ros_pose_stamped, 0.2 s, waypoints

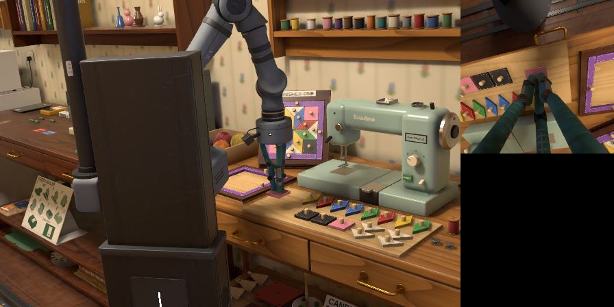R 339 -178 833, 0 0 -100, 4 100 0, 10. Base. Camera -1140 -461 1376, 93 26 -28, 25 -97 -8
pose: {position: {x: 0.3387, y: -0.1784, z: 0.8326}, orientation: {x: -0.022, y: -1.000, z: 0.002, w: 0.000}}
gripper: {position: 0.0104}
base: {forward: 0.0000, left: 0.0000, turn_left: 0.000}

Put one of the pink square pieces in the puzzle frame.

pose: {position: {x: 0.3717, y: -0.1384, z: 0.8326}, orientation: {x: -0.021, y: -1.000, z: 0.003, w: -0.001}}
gripper: {position: 0.0009}
base: {forward: 0.0000, left: 0.0003, turn_left: 0.000}
